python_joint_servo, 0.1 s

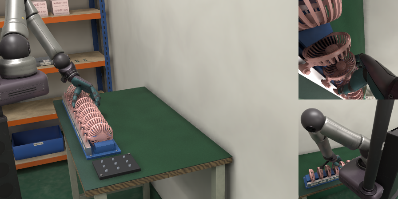R joints -63 58 -38 131 -36 15 76, 322 -26 846, -41 -54 -73, 90 -36 -24, 87, tips 15 -4 125, 22 99 125, 4 98 126, -12 92 122, -27 93 108. Torso joints 734. Base. Camera -436 -1461 1408, 58 74 -32, 77 -63 -5
arm.servo_j([-1.093, 1.018, -0.661, 2.284, -0.636, 0.267, 1.321])
arm.gripper.move(0.087)
arm.move_thumb(0.015, -0.004, 0.125)
arm.move_index(0.022, 0.099, 0.125)
arm.move_middle(0.004, 0.098, 0.126)
arm.move_ring(-0.012, 0.092, 0.122)
arm.move_little(-0.027, 0.093, 0.108)
torso.move(0.734)
base.move(0.000, 0.000, 0.000)

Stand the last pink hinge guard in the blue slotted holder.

arm.servo_j([-1.093, 1.020, -0.661, 2.284, -0.636, 0.265, 1.322])
arm.gripper.move(0.073)
arm.move_thumb(0.015, -0.001, 0.125)
arm.move_index(0.021, 0.096, 0.126)
arm.move_middle(0.004, 0.096, 0.126)
arm.move_little(-0.027, 0.094, 0.107)
